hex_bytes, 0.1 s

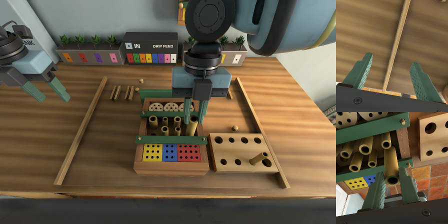R 63 278 190, 0 96 -30, 100 0 -1, 23. L -319 271 258, 1 100 1, 100 -1 -1, 61. Base. Head 0 53. Camera 436, 0 80 60, 100 0 0

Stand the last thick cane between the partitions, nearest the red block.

8047FE80E800800800FFF800800800800800800721800800800800800
